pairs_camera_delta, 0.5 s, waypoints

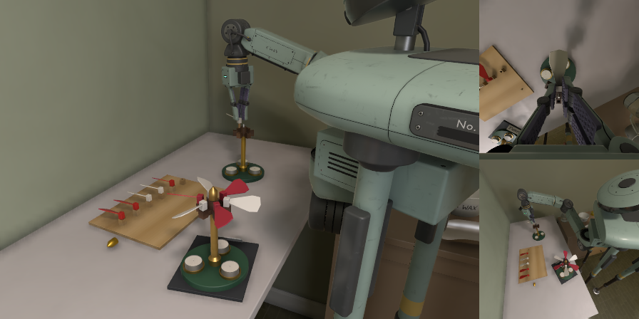R -1 -142 1130, 3 93 36, 86 -21 46, 10. Base. Camera 1362, 1 -92 -39

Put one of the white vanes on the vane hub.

position x=+0 y=+10 z=+4 rotation rx=+0.1 ry=+0.2 rz=+0.2 grip=-4 | base forward=+0 left=+0 turn_left=+0.0
